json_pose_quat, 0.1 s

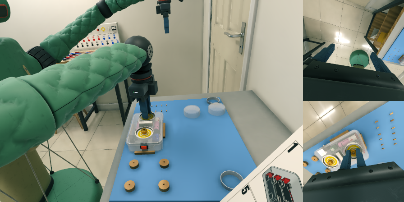R 663 -162 68, 0 0 -100, 27 96 0, 17. L 762 339 259, 0 0 -100, 0 -100 0, 110. Base. Camera 737 -693 402, -9 87 -48, 99 4 -11
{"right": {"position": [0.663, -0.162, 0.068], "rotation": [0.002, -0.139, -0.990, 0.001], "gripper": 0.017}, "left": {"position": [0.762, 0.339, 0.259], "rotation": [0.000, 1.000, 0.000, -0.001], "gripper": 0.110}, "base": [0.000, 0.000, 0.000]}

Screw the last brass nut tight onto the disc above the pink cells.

{"right": {"position": [0.663, -0.163, 0.069], "rotation": [0.002, -0.394, -0.919, 0.001], "gripper": 0.010}, "left": {"position": [0.763, 0.339, 0.258]}}
